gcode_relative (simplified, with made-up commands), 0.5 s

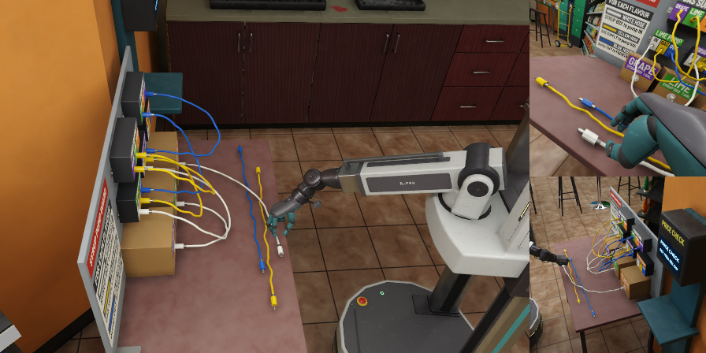R 611 -51 810, 4 31 -95, 96 24 12, 24, tips 15 28 122, 24 67 123, 6 67 123, -9 31 78, -18 32 70. Base. Camera 694 1097 2095, -1 -75 -66, -100 -4 6

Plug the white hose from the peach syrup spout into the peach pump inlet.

G91 G1 X-5.4 Y20.1 Z-12.7 A0.0 B-0.1 C-1.8 S23.5
